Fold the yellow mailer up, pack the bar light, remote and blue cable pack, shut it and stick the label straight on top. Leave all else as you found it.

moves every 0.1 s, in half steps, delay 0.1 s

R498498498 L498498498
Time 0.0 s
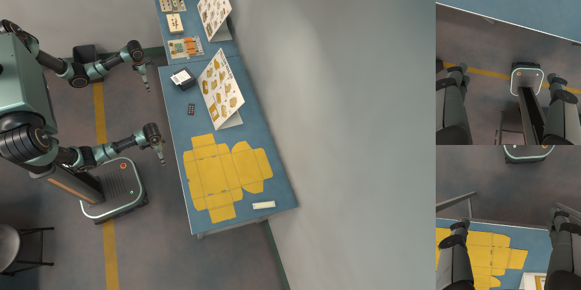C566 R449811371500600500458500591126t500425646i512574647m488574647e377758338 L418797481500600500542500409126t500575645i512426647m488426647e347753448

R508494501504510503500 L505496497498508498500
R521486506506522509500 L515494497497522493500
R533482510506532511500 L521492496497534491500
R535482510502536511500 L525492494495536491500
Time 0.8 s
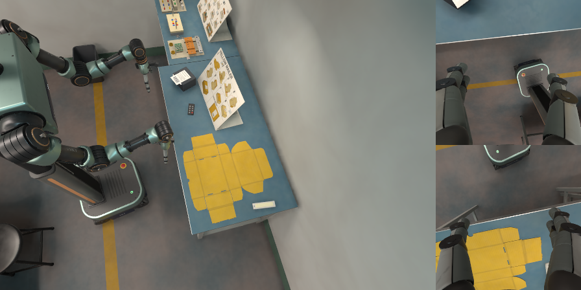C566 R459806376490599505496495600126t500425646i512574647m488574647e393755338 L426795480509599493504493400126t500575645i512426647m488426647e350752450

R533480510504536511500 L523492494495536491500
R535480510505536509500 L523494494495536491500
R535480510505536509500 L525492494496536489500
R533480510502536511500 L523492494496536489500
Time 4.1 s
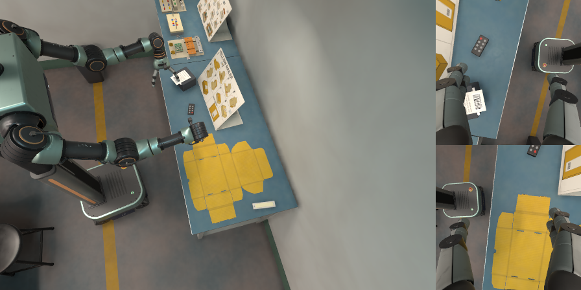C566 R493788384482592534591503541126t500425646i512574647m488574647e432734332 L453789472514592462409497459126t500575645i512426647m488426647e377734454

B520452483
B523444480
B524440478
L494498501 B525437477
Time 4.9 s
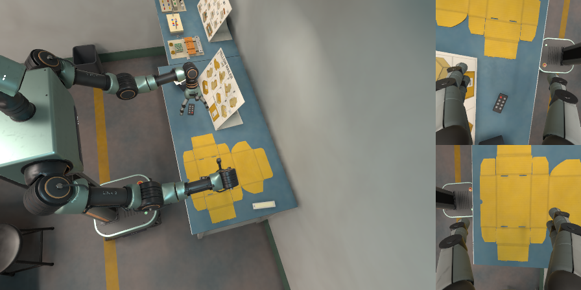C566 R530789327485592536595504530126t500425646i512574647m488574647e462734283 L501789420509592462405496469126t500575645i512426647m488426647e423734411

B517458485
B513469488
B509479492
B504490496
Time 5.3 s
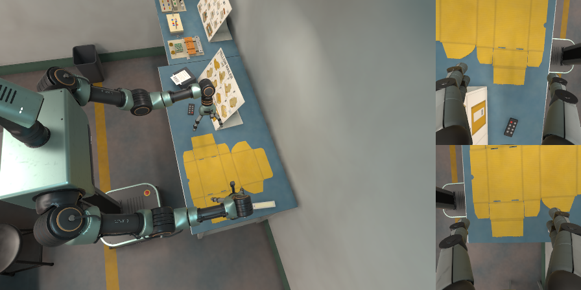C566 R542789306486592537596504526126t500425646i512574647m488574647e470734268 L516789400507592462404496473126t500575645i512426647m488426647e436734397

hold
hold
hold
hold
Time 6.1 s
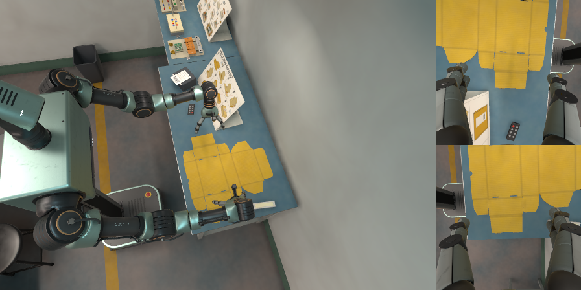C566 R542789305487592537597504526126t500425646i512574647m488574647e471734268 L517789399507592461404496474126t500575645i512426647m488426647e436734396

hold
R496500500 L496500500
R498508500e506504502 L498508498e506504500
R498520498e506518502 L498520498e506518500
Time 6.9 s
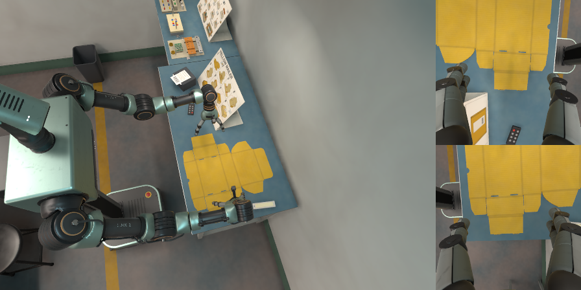C566 R542798305487592537597504526126t500425646i512574647m488574647e471743268 L517798399507592461404496474126t500575645i512426647m488426647e437743396

R496546500e504538502 L496544500e504538500
R498540500e504538502 L496540500e504538500
R498540500e504536502 L498540500e506536500
R498538498e504538502 L498538498e504538500
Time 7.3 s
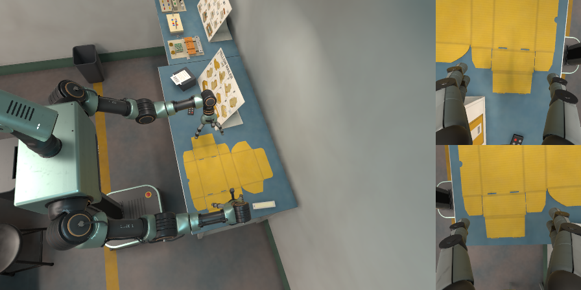C566 R542808305487592537597503526126t500425646i512574647m488574647e471752268 L517808399507592461404496474126t500575645i512426647m488426647e437752396

R498538498e504538502 L498538498e504538500
R496540498e504540502 L496540498e504540500
R496540500e504538502 L496542500e504538500
R496542500e504538502 L496542500e504538502
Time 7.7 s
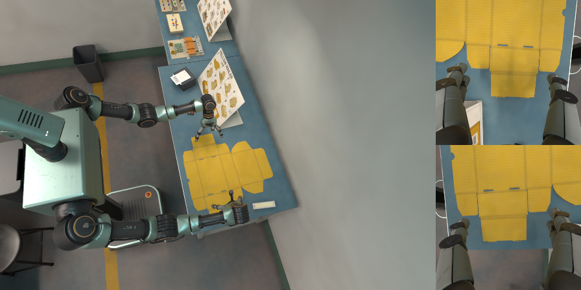C566 R542817305487592537597504526126t500425646i512574647m488574647e471761268 L517817399507592461404496474126t500575645i512426647m488426647e436761396

R498538500e504536502 L498538500e504536502
R498540500e504538502 L498540500e506538500
R498538500e504538502 L498540500e506538500
R496538500e504538502 L498538498e504540500
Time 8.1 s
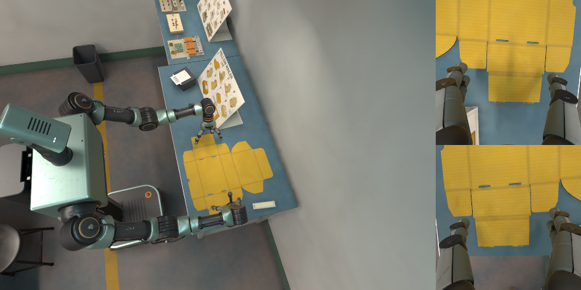C566 R542825305487592537597503526126t500425646i512574647m488574647e471769268 L517826399507592461404496474126t500575645i512426647m488426647e437770396

R496530500e504538502 L498528498e504538500
R496518498e504526500 L496516498e504528500
R498506498 L496506500
hold
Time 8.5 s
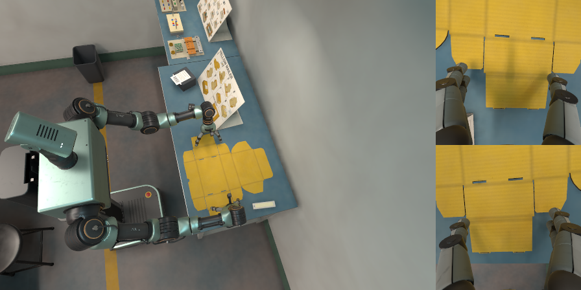C566 R542831305487592537597504526126t500425646i512574647m488574647e471776268 L517831399507592461404496474126t500575645i512426647m488426647e436776396

hold
hold
hold
E511508
E533524
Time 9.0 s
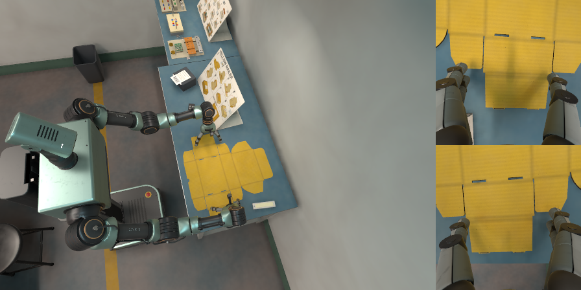C566 R542831305487592537597504526126t500425646i512574647m488574647e471776268 L517831399507592461404496474126t500575645i512426647m488426647e436776396

E555540
E561545
E546534
hold
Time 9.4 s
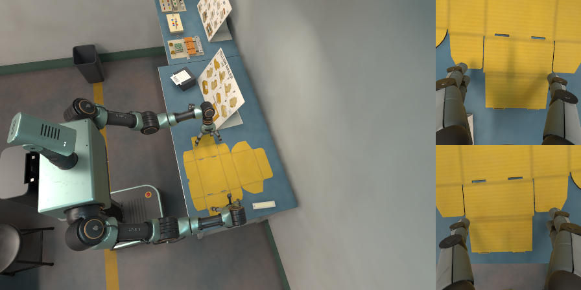C566 R542831305487592537597504526126t500425646i512574647m488574647e471776268 L517831399507592461404496474126t500575645i512426647m488426647e436776396

hold
hold
hold
hold
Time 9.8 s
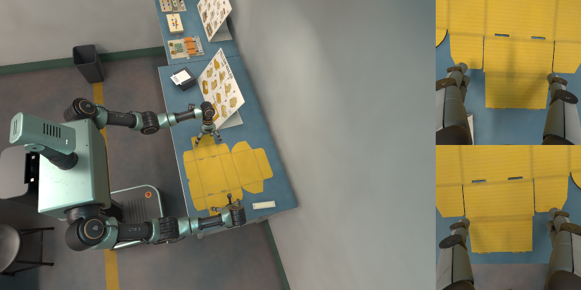C566 R542831305487592537597504526126t500425646i512574647m488574647e471776268 L517831399507592461404496474126t500575645i512426647m488426647e436776396

hold
R496500501 L496502499
R495518503 L494518500
R494536507 L492536500
R492540508500498500500 L492540500
R492530506 L492530498
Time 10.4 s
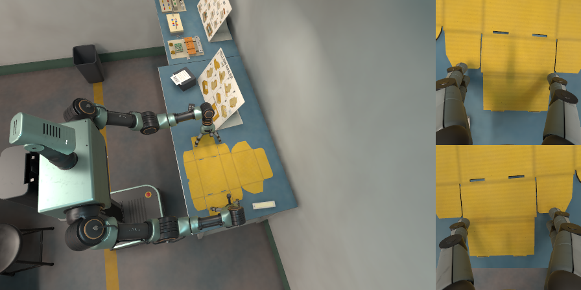C566 R541836306487592537597504526126t500425646i512574647m488574647e471776269 L516836399507592461404496474126t500575645i512426647m488426647e436776396

R491518504 L493516496
R489514501 L491512494
R489508503 L492508492
R484504506m500495502 L490504489m500505502
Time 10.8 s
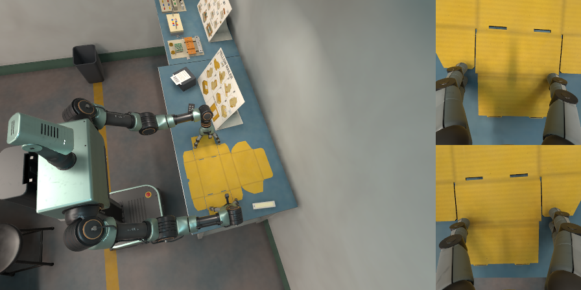C566 R540838307489592537596501526126t500425646i512574647m488578645e469777269 L515839398509592462404498474126t500575645i512426647m488422645e435778396

R470504504m500494503 L477504484m500507503
R455504498m500492504 L462504479
R442504491m500490504 L447504480m500510504
R436504485499500504500m500488505 L439502480m500512505
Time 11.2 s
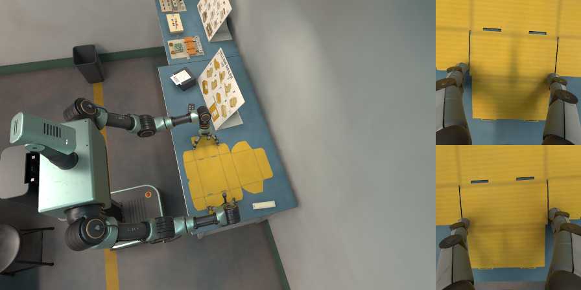C566 R535839307488592537596501526126t500425646i512574647m488581644e462784267 L511839396509592462404499473126t500575645i512426647m488420644e428785394

R434504482m500487505 L437504481m500513505
R434504482m500487505 L436504483m500513505
R434506482m500486505 L436506483m500513505
R434506482m500486505 L434506482m500514505
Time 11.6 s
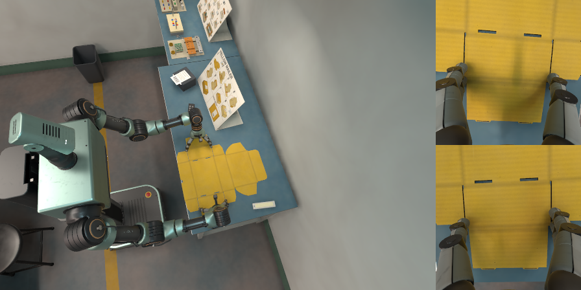C566 R523838304489592537597501526126t500425645i512574647m488578645e451792263 L499839392509592462404499474126t500575645i512426647m488422645e416792392

R434506482m500485505 L434506482m500515505
R432506482m500485505 L434506482498502506500
R432506482m500484505 L434506482m500516506
R432506482 L434506482
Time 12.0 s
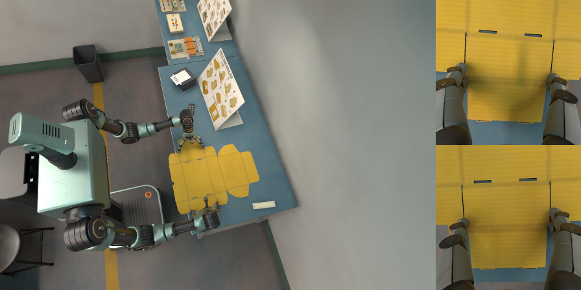C566 R511838301490592537597500526126t500425645i512574647m488577645e439798259 L488839389510592462403500474126t500575645i512426647m488423645e405797390

R434506482498502508500m500484505 L436506483m500516506
R438506483 L440506484
R457506489m500484505 L459506489m500517505
L479506494m500517505
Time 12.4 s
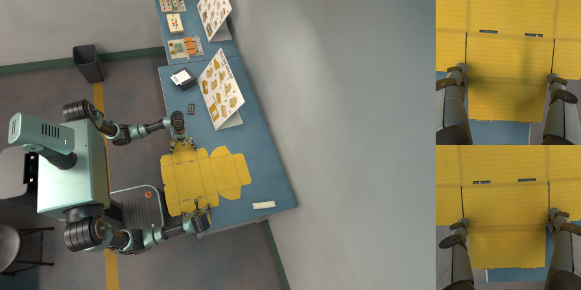C566 R500838298490592537597501525126t500425646i512574647m488575646e430800255 L477839386510592462403500474126t500575645i512426647m488424646e395800389

Rm500484505
Lm500516505
Rm500485505
hold
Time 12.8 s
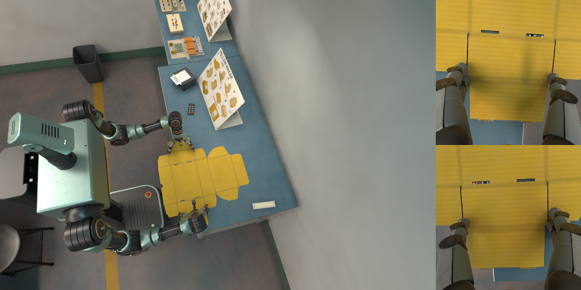C566 R499838298490592537597501525126t500425646i512574647m488574646e430800255 L476838386510592462403500474126t500575646i512426647m488426647e395800389

R492506498m500485505 L494504498t500496500i500504500m500508503
R495492497 L505486503t500488500i500512500m500502501
R495478497500500506500m500485505 L516466509494498507500t500488500i500512500m500501500
R495472503503500503500 L525462507485490508500t500490500i500511500
R489474510508500500500m500498501 L523474500477480508500t500493499i500511499m500498499
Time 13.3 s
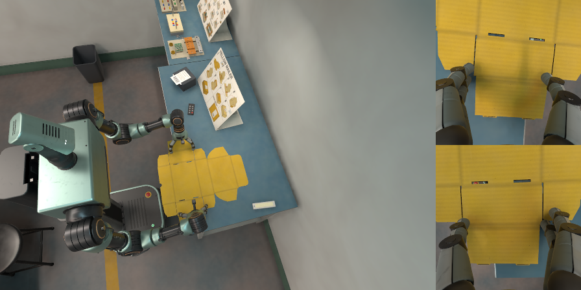C566 R499835298488592538597502525125t500425646i512574647m488561651e431800255 L479834387507591458404495472111t500562646i512439647m488427647e399798392

R483480518513502497500m500510497 L523484498473474509500t500495500i500511500
R477488525519504493500m500513496 L525488498471474509500t500495500i500512500
R476494529521504491500 L527490499471474507500t500495500i500512500
R474496528522504494500 L527492499471474507500t500495500i500512500
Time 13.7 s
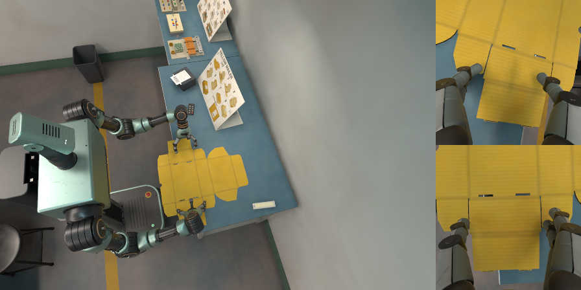C566 R495832303493587548597495523126t500425646i512574647m488572648e425801253 L485831387511581443411482457098t500555646i512454647m488426647e403796398

R476496529522504494500 L529492500471474507500t500495500i500512500
R476496529521504491500m500501499 L529492501473474507500t500495500i500512500
R475496531521504491500 L528492503473474507500t500495500i500512500
R473494530521504491500 L526494503473476507500t500495500i500506500
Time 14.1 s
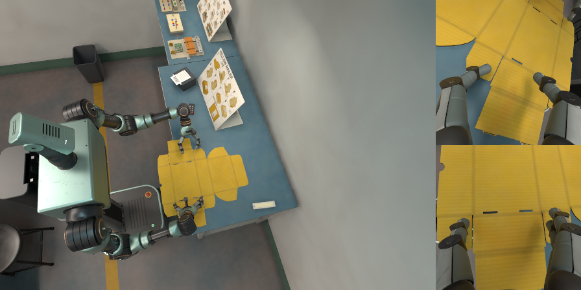C566 R490831309499579561597487519126t500425645i512574647m488573647e416802251 L491830387518570431422468447085t500549646i512468647m488426647e405794402

R473496530520504493500 L528494505471476507500t500495500i500505500
R476496529520506493500 L528494505473474507500t500495500i500504500
R476496529521506491500 L527494507473474507500t500495500
R473496530521504491500 L528494505473474507500t500495500
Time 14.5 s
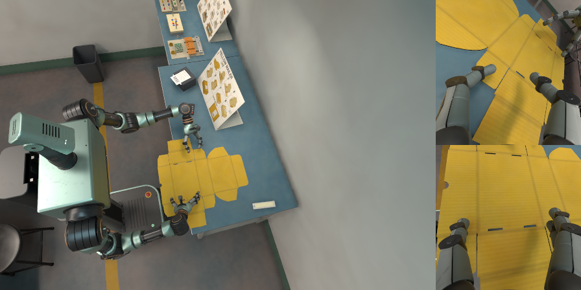C566 R486831316506569572597479513126t500425645i512574647m488574647e407802252 L497828388528556422434452442076t500543646i512473647m488426647e407792405

R474496528520504493500 L525496507473474507500t500495500
R476496529520504493500 L525498507473474507500t500496500
R475496531521504491500 L525498509473474507500t500489500
R475498531521504491500 L527502509471474509500t500489500
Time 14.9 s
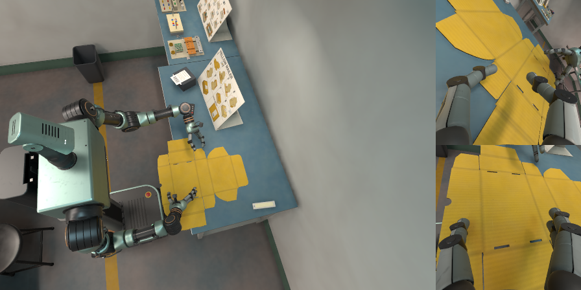C566 R481830323511558581596472507126t500425645i512574647m488574647e398801254 L503827389540542419448438442068t500537646i512474647m488430648e408791406

R476498529521504491500 L525504509471474509500t500499500i500501500m500499500
R478498529521504491500 L525506509471476509500t500495498i500506498m500505500
R478500527520504493500 L523506506473476509500t500487496i500512497m500512501
R481504524520504493500 L524506504473476509500t500477492i500517494m500517501
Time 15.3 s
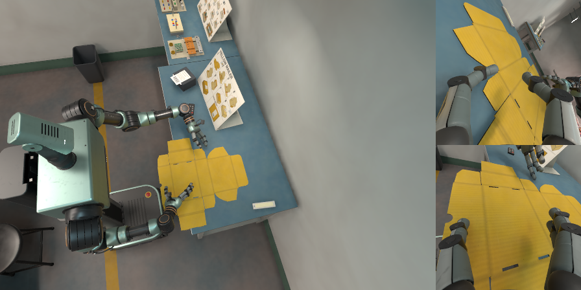C566 R476829329517545588594466499126t500425645i512574647m488574647e389800258 L509827392552529420462424448050t500527644i512480645m488440650e409791406

R485516517514502495500 L523502506471474509500t500480493i500514496m500517501
R487528509 L521500508473476507500t500486495m500515499
R493528502 L514502504484486504500t500492498i500503499m500511498
R498522501 L506502500t500519508i500482506m500490497
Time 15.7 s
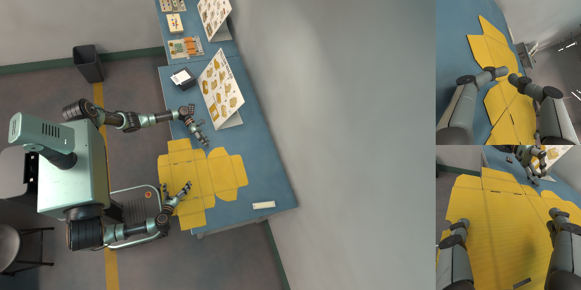C566 R474834332519539590593464496126t500425646i512574647m488574647e387799260 L514828393563519424474414457012t500506637i512493641m488459649e409791405

R500518500 L502502499t500521508i500482505m500495497
R499518498 L501504498i500485504m500505498
R499518498 L501506498500502500500
R498518499 L502506494m500512500
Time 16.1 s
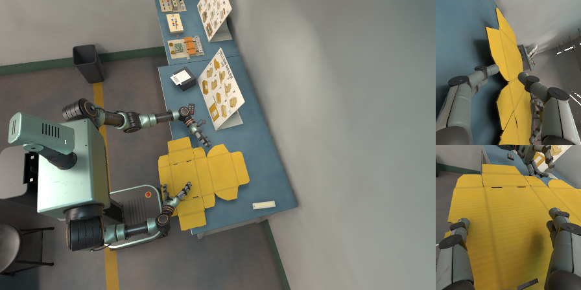C566 R474838332518539590593465496126t500425646i512574647m488574647e388799260 L514829393563518424474414457041t500526645i512475647m488461647e411791404

R500510500 L507504475501506498500m500512500
L513502452501510498500t500498500i500502500m500502500
R499498498 L517500438501514498500t500488497i500509498m500506499
L515500436502514499500t500501500i500499500m500504500
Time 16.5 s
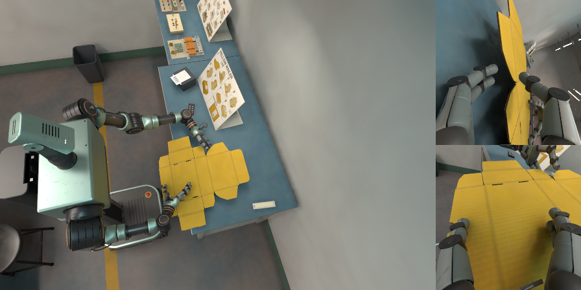C566 R474839332518539590593465496126t500425645i512574647m488574647e388799260 L517830386558518421470414459032t500523645i512477646m488469647e416790401

L516500434502514499500t500504501i500497500m500505500
R498498499501500502500 L514498440502514499500m500503500
R499496504502500515500 L506496460503510497500m500502500
R498492506503500528500 L498498483504508493500
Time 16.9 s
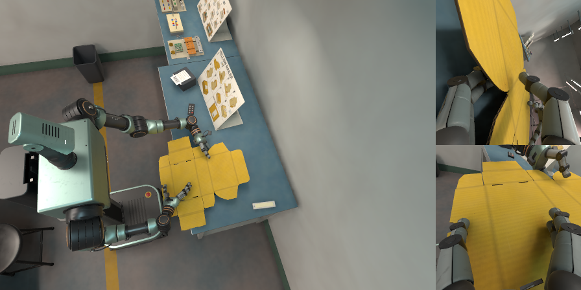C566 R474839332517539591595469496126t500425645i512574647m488574647e389799260 L519830374551518416465415460035t500526645i512475646m488474647e421788396

R500492508503500534500 L492498498503506490500
R500494508503500536500 L494494500503506490500
R501498504502500532500 L492496500505506491500
R499504502501500527500 L492496498505506491500i500502500
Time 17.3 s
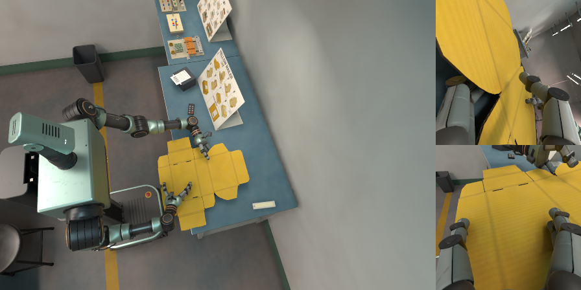C566 R474837334508540591600491495126t500425645i512574647m488575646e394801260 L518830374548517414458419460036t500526646i512472647m488474647e422787397

R499510502502500525500m500499501 L494496498505506491500
R498514499500500523500 L494496498505504491500i500505499
R498514499499498518500m500497502 Li500507499
L498496499501502498500i500508499
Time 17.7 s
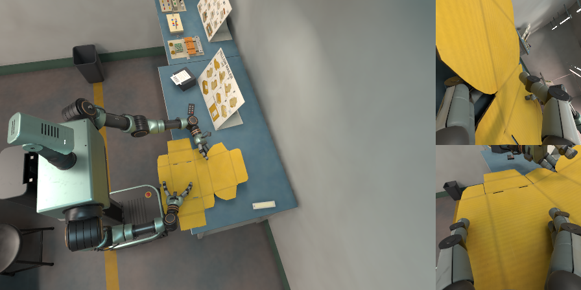C566 R475837334504540592600502495126t500425645i512574647m488576646e396801260 L517830374547517413452422459037t500526646i512470647m488474647e422787397

Rm500496502 Li500509499
hold
Li500509498
Rm500496501 L495492497505506491500i500509498
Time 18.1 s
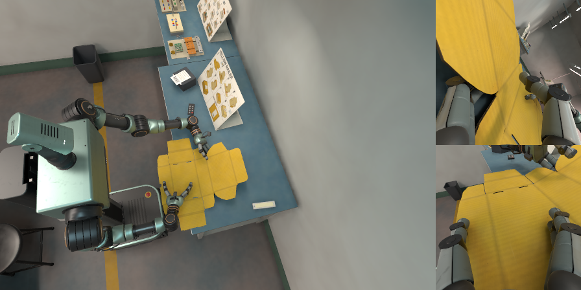C566 R475837334504540592600501495126t500425645i512574647m488575646e396801260 L517829374546517413452422459036t500526646i512472647m488474647e423787397

L485484496510512480500i500509498
L479478494514518473500i500509498
Rm500495502 L477478494514520473500i500509498
L474478495514520471500
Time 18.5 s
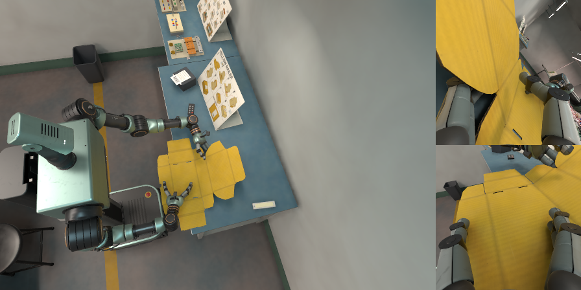C566 R475837334504540592600501495126t500425645i512574647m488575646e396801260 L513826373540517410436435460035t500527646i512474647m488474647e422787398

L472480495514518471500
L471480494512518470500i500508498
L467480493512518470500
Rm500494502 L464482495514518473500
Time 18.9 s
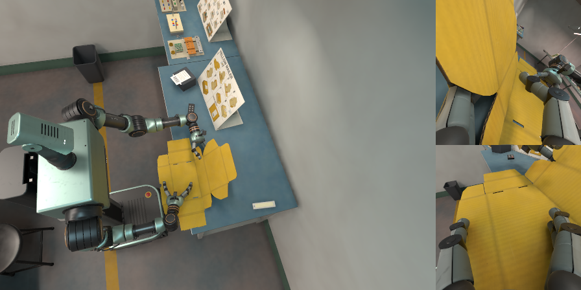C566 R475837334504540592600501495126t500425645i512574647m488575646e397801260 L508822372532518407419454463035t500527646i512475646m488474647e418789398

L464486495514518473500
L460488494514518471500
Rm500494503 L458490493514516471500i500506498
L456492492516514471500
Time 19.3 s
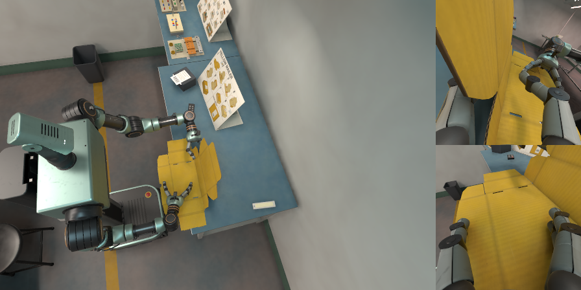C566 R475837334504540592600501495126t500425645i512574647m488575646e397801260 L500819371525522406408476470034t500527646i512477646m488474647e412792398

L456494492517514469500i500504499
Rm500493503 L455498492517514469500
L453502491516512471500
L451506491518512472500i500502500
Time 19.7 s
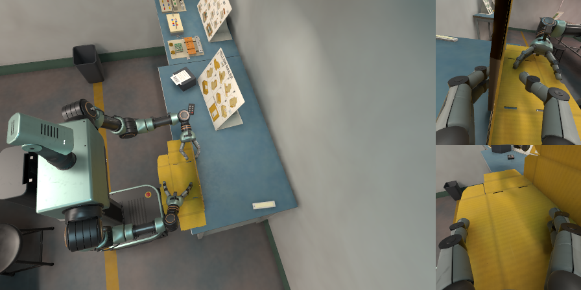C566 R475837334504540592600501495126t500425645i512574647m488575647e397801260 L490819369522529407403499477034t500527646i512477646m488473647e403796398

L451510491518512470500m500502500
L447520490518512470500i500501500m500503499
Rm500492503 L445528489516512471500m500504499
L458524493511510480500i500499500m500505499
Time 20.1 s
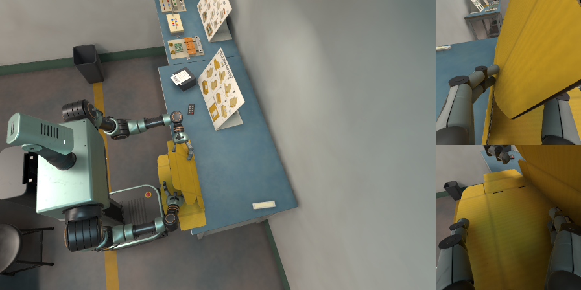C566 R475837334504540592600501495126t500425645i512574647m488575647e397801260 L479823367521536409404523487035t500527646i512478646m488471647e391799397

Li500497501m500506499
L515494504496498507500m500507499
L544478508490492520500m500508498
Rm500491503 L563472511488488528500m500507498
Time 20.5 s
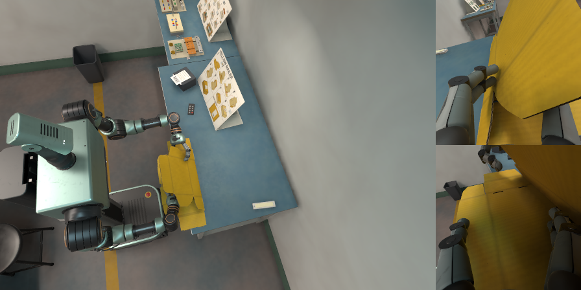C566 R475837334504540592600501495126t500425645i512574647m488575646e397801260 L481822367521536409403521486034t500527646i512476647m488475647e393798397

L573476513486486529500i500499500
L574490516486484527500
L574500518487484525500
R494518500499498512500 L573512522489482524500m500501500
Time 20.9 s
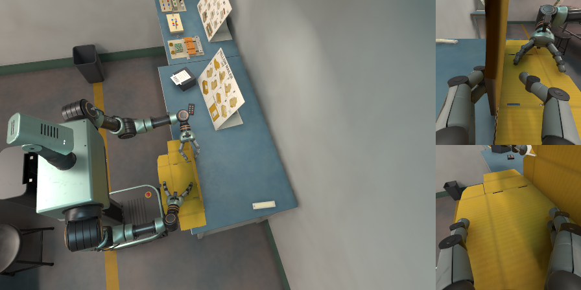C566 R475837334504540592600501495126t500425645i512574647m488575646e397801260 L496820370523532408403500475033t500527646i512475647m488478645e408794398

Rt500502500i500499500m500491502 L567522526491482525500m500500501
R494514500t500510500i500490500m500488500 L541520540497484518500m500497501
R494508500t500512500i500488500m500487500 L509508558505488505500
R492504500t500511499i500489499m500485501 L487502573509492496500
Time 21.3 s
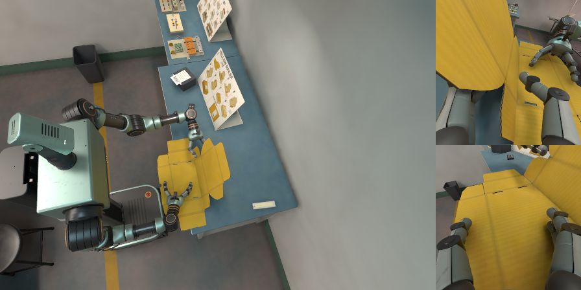C566 R475837334504540592600501495118t500434646i512565647m488573644e397801260 L505823379529532410407487465034t500527646i512475647m488476646e416789401

R490498499t500508499i500490499m500482502 L478498575510492494500m500498500
R492494500t500506500i500489500m500481503 L479498571509492496500
R494492498t500505500i500488500m500482502 L481498570509492496500
R498492499t500505500i500488500m500485501 L487498550
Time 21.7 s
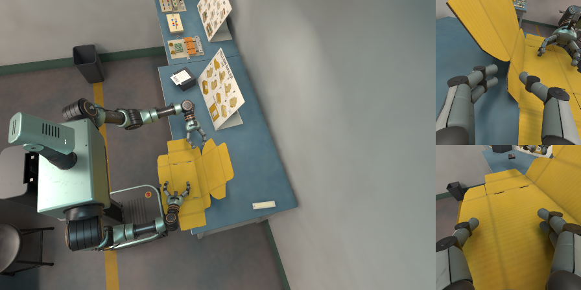C566 R474836334502541591600505496093t500443645i512551647m488555646e397801260 L501823394535537414409493460035t500527646i512474647m488475646e410788410

Rt500505500i500488500m500487500 L492500521502498499500
Rt500506500i500488500m500487500 L498498501
Rt500508500i500488500m500488500
Rt500510500i500488500m500488500
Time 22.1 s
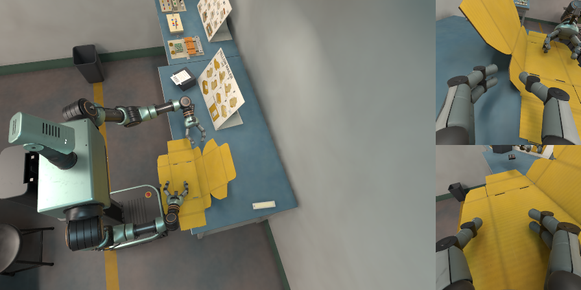C566 R474835334501540591600506496071t500450645i512537647m488539646e397801260 L501823397536538415409494459035t500527646i512474647m488475646e410788411

Rt500510500i500488500m500488500
Rt500509500i500488500m500488500
Rt500512500i500488500m500488500 L499500498
Rt500512500i500489500m500488500
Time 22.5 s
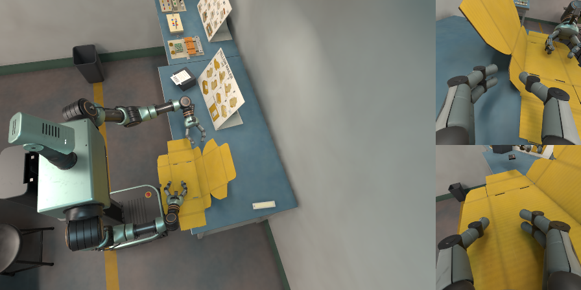C566 R474835334501540591600506496044t500462646i512523647m488525646e397801260 L500824397536538415409494459035t500527646i512474647m488475646e410788411

Rt500512500i500495500m500494500
R499500498t500512500i500496500m500495500
Rt500512500m500496500
R499498498t500501500i500497500m500498500
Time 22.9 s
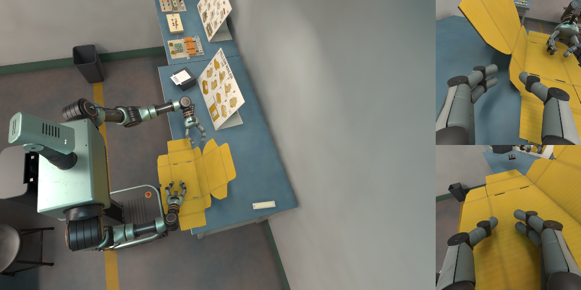C566 R474835334501540591600506496022t500478646i512516647m488517647e397801260 L501824397536538415409494459035t500527646i512474647m488475646e410788411

Rt500505498i500494498m500493498
Rt500510496i500491497m500490497
Rt500513495i500491496m500489496 Lt500492501i500502502m500502502
Lt500472502i500502506m500504506
